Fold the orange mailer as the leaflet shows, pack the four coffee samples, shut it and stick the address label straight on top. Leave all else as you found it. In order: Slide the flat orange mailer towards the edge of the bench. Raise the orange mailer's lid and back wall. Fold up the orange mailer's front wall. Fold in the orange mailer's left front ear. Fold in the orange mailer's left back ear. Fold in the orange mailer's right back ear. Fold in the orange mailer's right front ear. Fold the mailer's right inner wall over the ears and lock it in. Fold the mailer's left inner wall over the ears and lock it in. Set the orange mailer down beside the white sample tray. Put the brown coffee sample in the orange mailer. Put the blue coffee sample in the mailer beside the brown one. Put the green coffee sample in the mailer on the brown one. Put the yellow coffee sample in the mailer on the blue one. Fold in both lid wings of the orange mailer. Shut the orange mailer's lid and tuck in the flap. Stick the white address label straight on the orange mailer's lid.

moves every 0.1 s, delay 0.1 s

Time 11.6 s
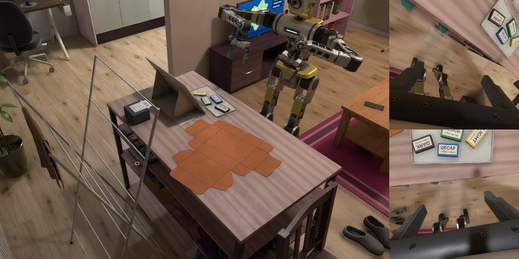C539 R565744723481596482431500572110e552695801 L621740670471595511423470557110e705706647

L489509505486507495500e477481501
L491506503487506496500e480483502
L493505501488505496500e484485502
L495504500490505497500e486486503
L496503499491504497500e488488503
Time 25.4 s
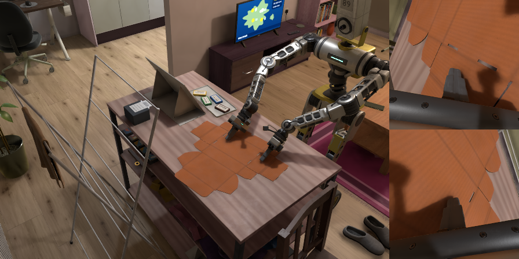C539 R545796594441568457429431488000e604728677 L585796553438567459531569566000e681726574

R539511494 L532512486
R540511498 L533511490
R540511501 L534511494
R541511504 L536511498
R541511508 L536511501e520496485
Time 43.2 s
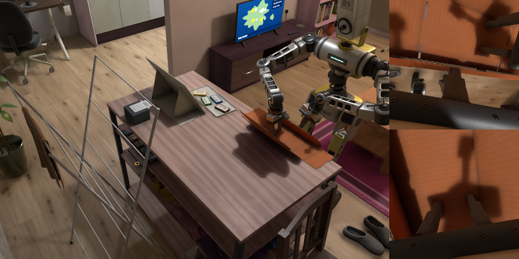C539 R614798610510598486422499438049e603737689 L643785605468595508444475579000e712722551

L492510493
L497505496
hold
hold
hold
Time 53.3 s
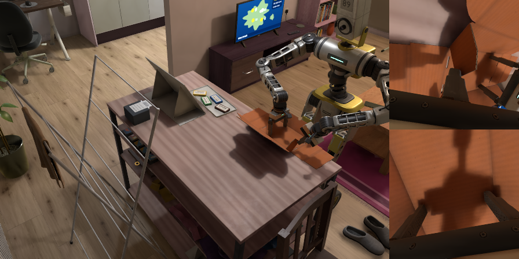C539 R617798616505600493419500442110e602737691 L635785575467586539451449571000e721716548

L498502499
L499503499
L499502500
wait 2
R499499501 L512495494e512494497
R498484503499501500500 L523487490499501499500e523489495
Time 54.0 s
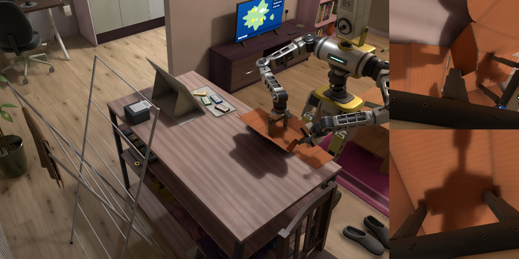C539 R617798616505600493419500442110e602737691 L635785575467586539451449571000e721716548

R495468507498507500500 L524481494493505496500e516480496
R491463513498515500460 L518478501486510492500
R485473520497529499460e492489528 L510478505481514489500
R481483525496542499460e494493536 L504479507479515487500
R480490527495548499460e497497538 L501481511478516487500
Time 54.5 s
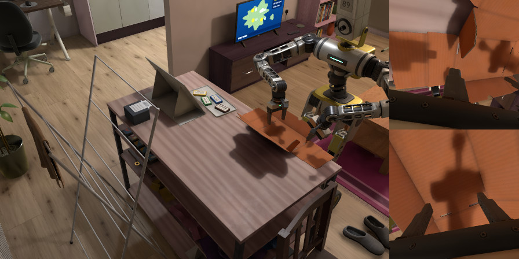C539 R613785622503599489407499464071e599732699 L645776573481595526457468585000e724705547

R478494527495548497460 L497483514479518489540
R475500525494540487463 L492487518487530495540
R473507523492531477500 L488493521496543501540
R471511521491526473500 L485498522501549503540
R471512519490525472500 L484501523502551503540e485505506
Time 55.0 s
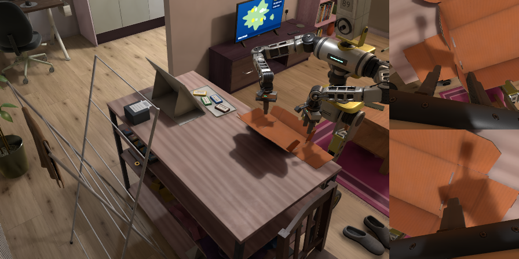C539 R600783636509597476410518539000e599732721 L642767582498600501504499600049e707696553

R470512517490525472500 L484505523502551504531e484506507
R469513513490524474500 L484509522502548504500e484510507
R467513499490516481500 L487522517501533503500e484516507
R465512485490507489500 L491535513500517501500e485520507
R467511475490502494500 L495542507e488522506
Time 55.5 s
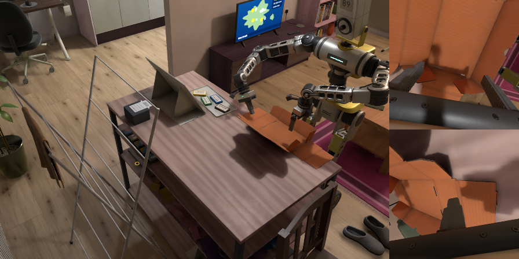C539 R581790642538576448454565561000e603738726 L633774594495600507579500561110e697703557

R469510473491500496500 L498543503500501501500
R475508476492500497500 L499537501
R480506480494500498500 L499530501
R488504488497500499500 L500518501500500500500
R496502495499500500500
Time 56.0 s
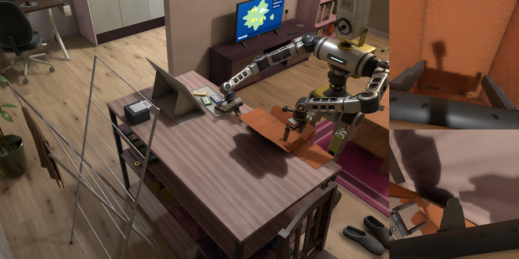C539 R568794631542565437460576551000e602741705 L632793596495600507581500559110e694712559

hold
hold
hold
hold
hold
L501499501
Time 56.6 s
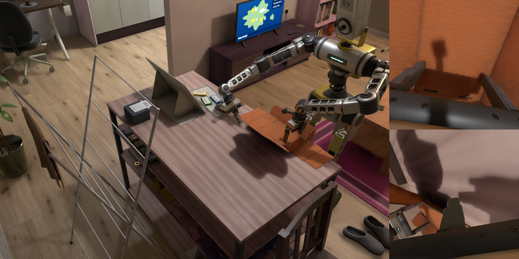C539 R567794629542564436460576550000e602741702 L632794596495600507581500559110e694713559

hold
L500499500
hold
hold
R504502496 L499506501
R507503491 L498512502500501500500
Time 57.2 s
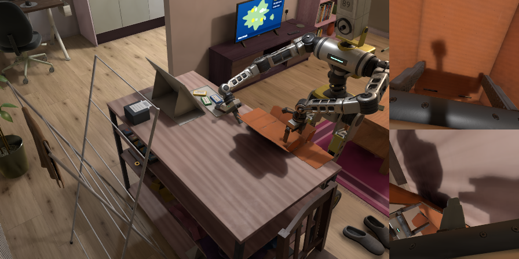C539 R567795629542564436460576551000e602741702 L632794596495600507581500559110e694713559

R509504488500501499500 L498517502e494507505
R510503491 L499518501
R515496501502500501500 L500513501
R519490512503500502500
R523487516504500503500
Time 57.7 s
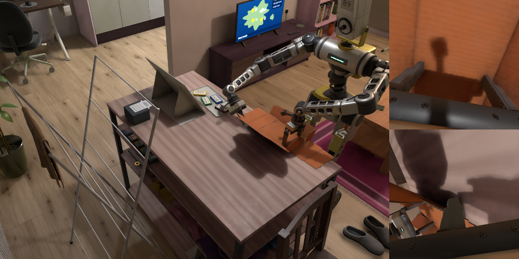C539 R574794627541566437459575552000e603743706 L632798596495600507581500558110e692715561

R529486512507500504500e499489540
R534487507509500506500 L500513501
R534489501510500506500
R530492494510500506500
R526493487510500507500
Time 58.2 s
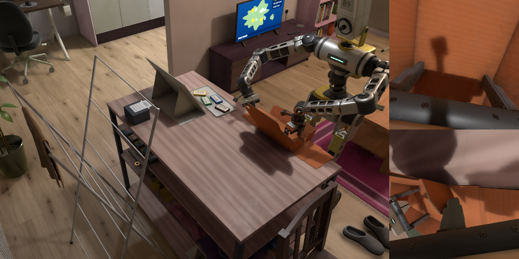C539 R590787631533579448453562563000e603738725 L632798596495600506581500558110e692715561

R523495481510500507500
R518497476507500508500
R513500473504500508500
R507504471503500508500
R502509470503501507500
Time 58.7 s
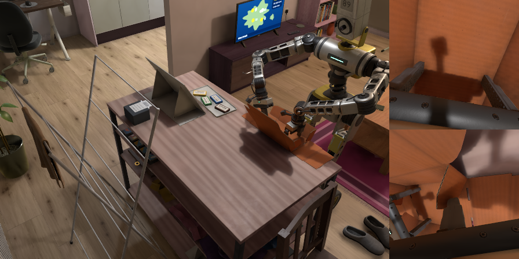C539 R601786618518590459444543571000e600737712 L632798596496600506581500558110e692715561

R496514471503501506500
R493515476502501505500
R495510487
R499501502499500500500
R504491522498499495500
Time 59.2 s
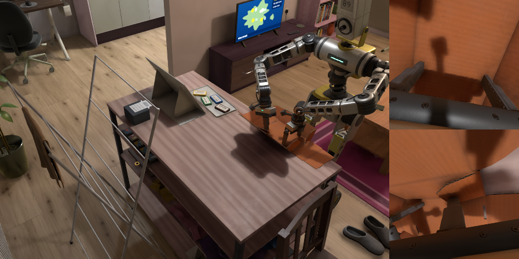C539 R600791609511592462442537573000e601738701 L632798596495600506581500558110e692715561

R504485536497499491500
R495489541496499488500
R487496540495499489500e503494542
R485502537494499494500e506495541
R488505537492499498500e509495543
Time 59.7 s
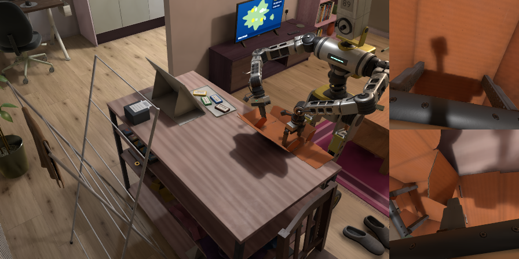C539 R598786628526586455448551568000e601736720 L632798596496600506581500558110e692715561

R494509542491499500500e514493548
R499510545490499501500e518488551
R508512546490499501500
R516512544490499500500
R525510540492499500500
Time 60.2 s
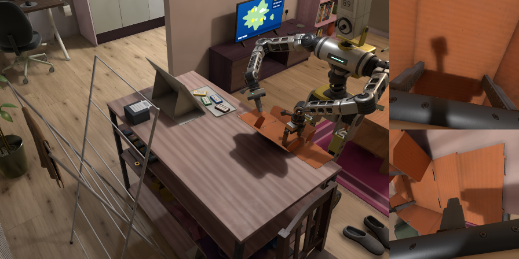C539 R599790652526576441446562557000e609731747 L632798596495600506581500558110e692715561

R531509536495499500500
R538507530
R540505520
R533503503
R521502488
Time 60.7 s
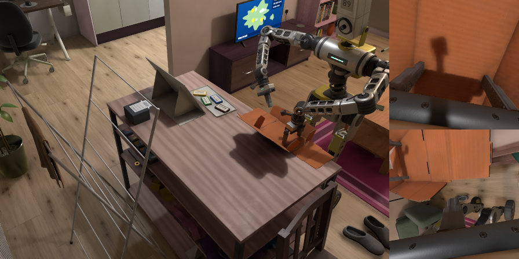C539 R619794668526573436446566552000e619717763 L632798596495600506581500558110e692715561

R508500480500500500500
R496497478
R483491478502500499500
R475488476503500498500
R476492472504500497500
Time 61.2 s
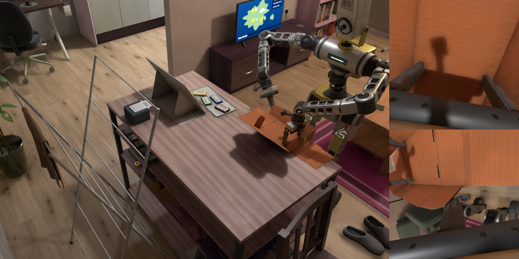C539 R617791658526573437446565553000e616723759 L632798596495600506581500558110e692715561

R480497470505501497500
R486499469508501499500e483518467
R492499470510501501500e483515465
R499499470512501502500e485514462
R506499471513502503500
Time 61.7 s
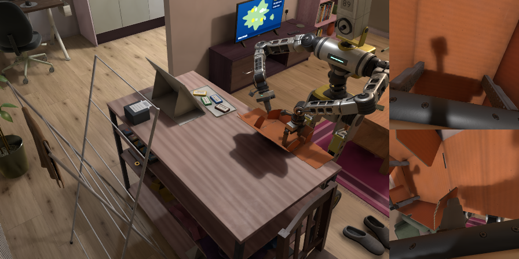C539 R611789640527582450448556564000e607736738 L632798596496600506581500558110e692715561

R512499474512501502500
R517500479511501500500
R522501484510500498500
R526504488509500498500
R529508494508500499500
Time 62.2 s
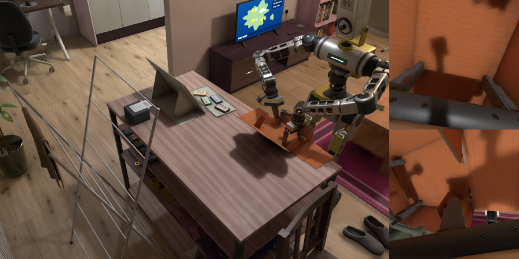C539 R620789630526591466448542574000e603739722 L632798596495600506581500558110e692715561

R526509498506500499500
R515506500
R498501500499500499500
R475497501495500500500
R459494505490500501500
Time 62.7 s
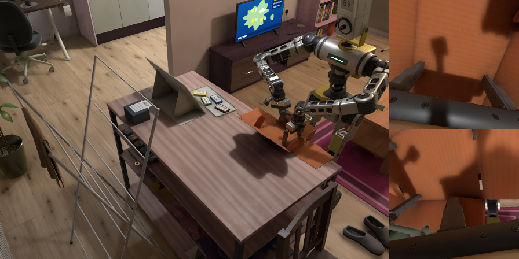C539 R627790630527592471449539576000e603742716 L632798596495600506581500558110e692715561

R459496515487500501500
R469499520487500501500
R484501513492500501500
hold
R499501499
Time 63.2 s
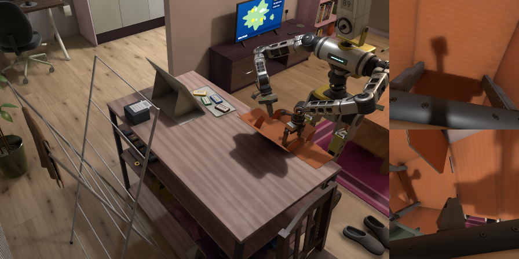C539 R611789636525586454448551568000e605738733 L632798596495600506581500558110e692715561

hold
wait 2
R499502499
R498503498
hold
hold
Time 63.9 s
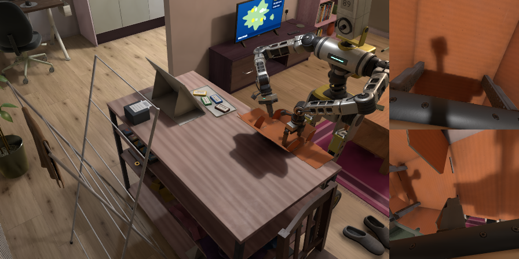C539 R611789636525586455448551568000e605738732 L632798596495600506581500558110e692715561

R496501512501502505500
R492501525502503510500
R492501533503505514500
R494502535503506516500
R501505536503505516500
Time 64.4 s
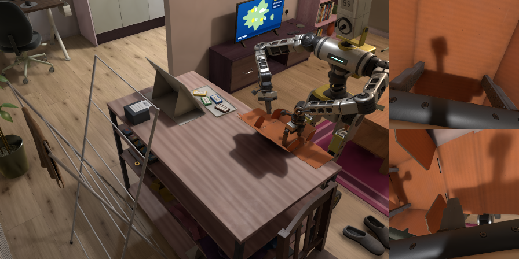C539 R609789647507590457444540573000e608732744 L632798596496600506581500558110e692715561

R508507536503505516500
R512510535503506516500
R511512532503506516500
R503518522499505516500
R495524511495503516500
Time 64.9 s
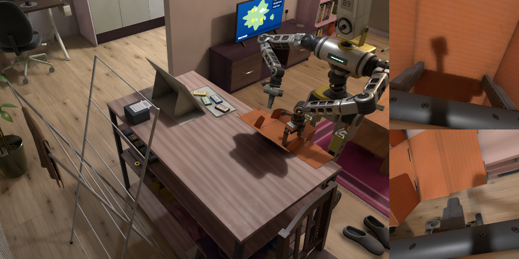C539 R614794666475589461443519580000e615727756 L632798596495600506581500558110e692715561

R488527503494502515500e505513500
R483527496494502512500
R478522491496501507500
R477517490
R484509492500500501500
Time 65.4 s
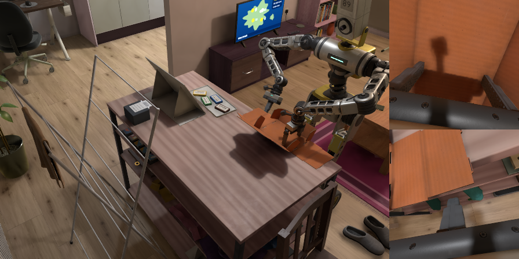C539 R608806666457578455443515581000e617734755 L632798596495600506581500558110e692715561

hold
hold
hold
hold
R496490498
R495478496
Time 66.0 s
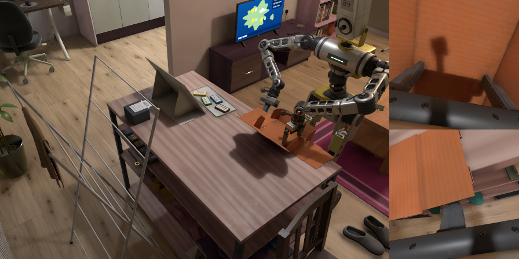C539 R604808664456578455443514581000e616735754 L632798596495600506581500558110e692715561

R498469495
R501465492
R505464487501499498500
R509465483502499495500
R512468477505499491500
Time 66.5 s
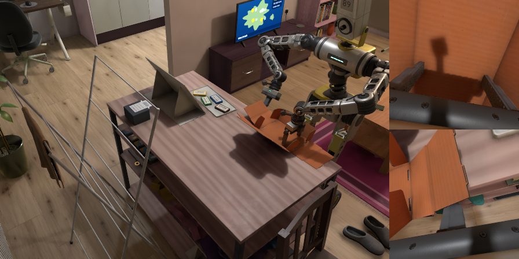C539 R605790661458579456442514580000e613730753 L632798596495600506581500559110e692715561

R515471473509499490500
R519476469509501495500e478522445
R520482469507503501500
R512490479504503503500
R503496491
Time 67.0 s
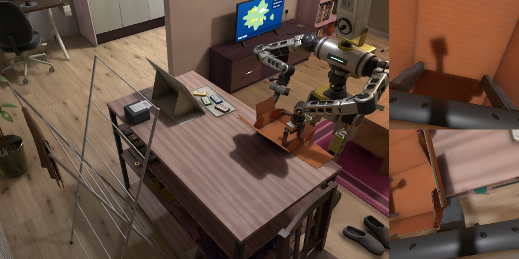C539 R614778648465587467445509583000e605738732 L631798596495600506581500559110e692715561

hold
R498500498
R497502499498500499500
R491508508491498495500e512492539
R484514519484496492500e525480570
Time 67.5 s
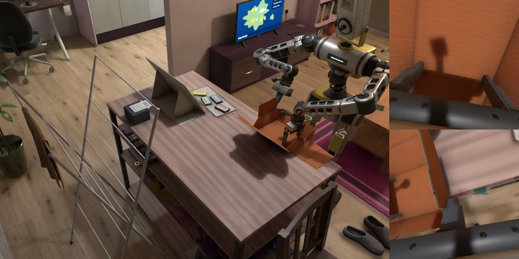C539 R615777647464587467446509584000e605740729 L631798596495600507581500559110e692715561

R480519524482496490500e529465573
R482523524482497487500e527457558
R483527522482499484500e521461539
R487522516486499485500e511474519 L502510501
R490513508491497488500e503487506 L502505501
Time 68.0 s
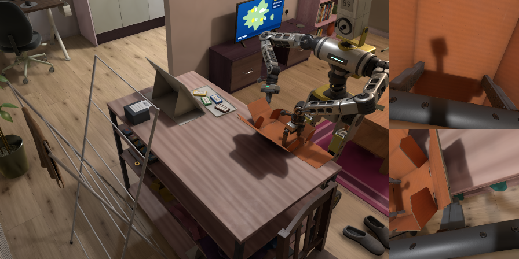C539 R607788659484578440448545573000e618723760 L631798596495600507581500559110e692715561

R492508503493496490500e500495501 L502501501
R493507502494497491500 L502496501
R493507503495497491500 L501492500
R493507503495496490500 L500489500
R494508503495496490500 L500490500
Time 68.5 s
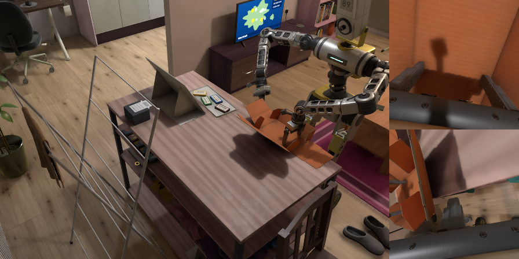C539 R601794662504570429456565562000e618721761 L632796596495600507581500558110e693713560

R487503499493494488500 L499486500
R473494491491491485500e497535484 L500478500
R463487485490489484500 L500473500
R463485485491489484500 L500472499
R477490490494493489500 L500465496e505481497
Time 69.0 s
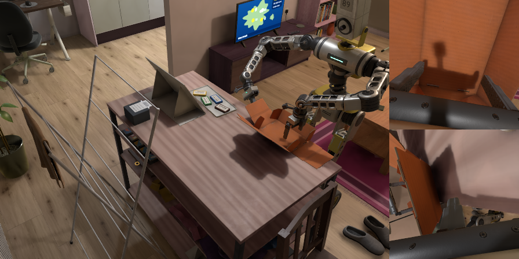C539 R588791658531554422467583545000e615738749 L632785596495600507581500558110e695707559

R492497497 L502459491500500499500e508477496
L506469475498500498500e512482494
L509486459495500497500e515491492
L508497458495500496500e513497493
R500501500500500500500 L506500468497500497500e508497496
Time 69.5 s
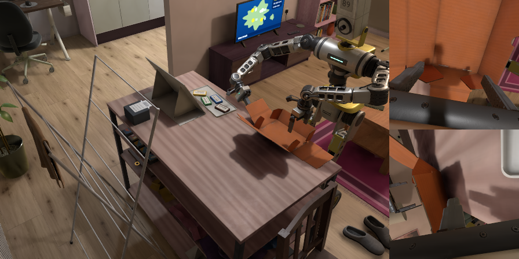C539 R584790657538549422471587541000e614740746 L634770586497600503581500558110e700700556

L503501482498500498500e504499498
hold
R500500500
hold
hold
hold
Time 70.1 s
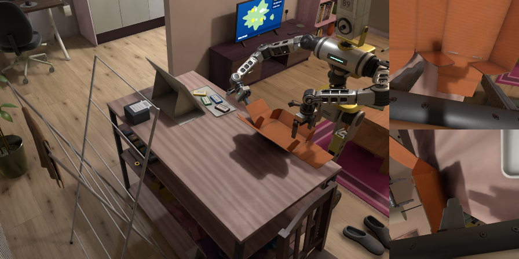C539 R584790657538549422471587541000e614740746 L636770577501600500581500558110e702699555

R500500501
R501499501
hold
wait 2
L501510500501498499500
L502518500503497497500
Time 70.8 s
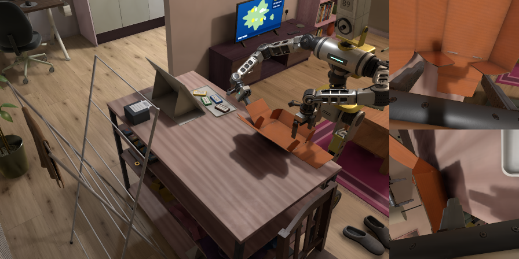C539 R584789657538549422471587541000e614740747 L636771577501600500581499558110e702700555

L502516499505498494500
L501509500506500492500
L505504505
L511502508501500498500
R500500500 L514503510
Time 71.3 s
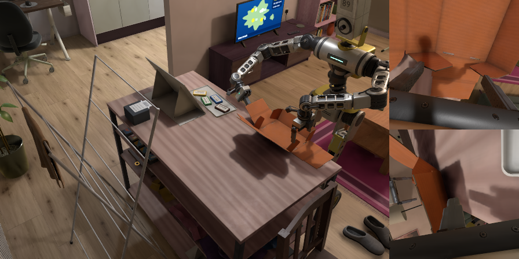C539 R584789657538549422471587541000e614740747 L637776577509599507579488560110e699704556

L514504510501500498500
L514504510502500496500
L513505509
L509509505498500503500e506499497
L504512501495500508477e509495496
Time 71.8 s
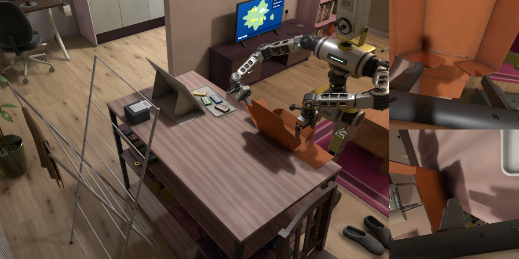C539 R584789657538549422471587540000e614740747 L643776582511599508579486560109e703704554

L501511499496500506500e504501498
L499508498499500502473e499504500
L499509499499500501500
L498508499498500502480
L498511499497500504500
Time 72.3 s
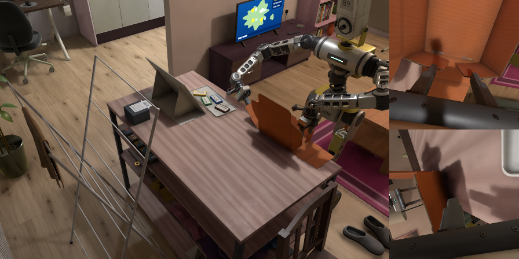C539 R584789657538549422471587540000e614740747 L643779582502600502580498560064e705703553

L498510498495500507486
L499513498496500505500
L500512499
L501512500
hold
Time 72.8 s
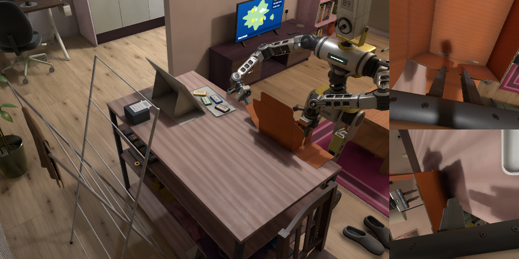C539 R585789657538549422471587540000e614740747 L642782581494600495579508560028e706703552

hold
R495487492499498499500
R493472485499497499500
R499468482505498503500
R508470483513499509500
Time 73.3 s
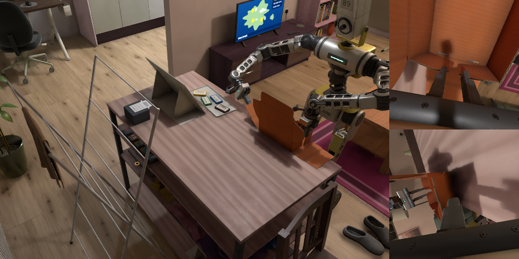C539 R583782653540549423470587540000e612739745 L642782581494600495579508560028e706703552

R513471481519499514500
R516473477523499517500
R519477473524500518500
R520481471525501518500
R521486470525501518500
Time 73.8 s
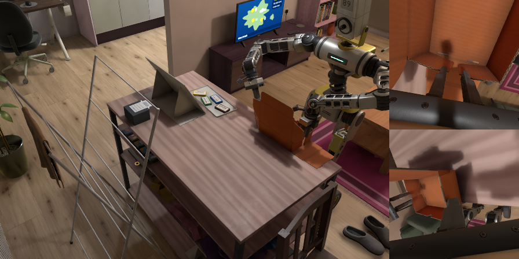C539 R592767641521584450448553567000e605729739 L642782581494600495579508560028e706703552

R521490468524501518512
R520499469520501516500
R518507472516500513524
R512514482512500509500
R506517490509500506521
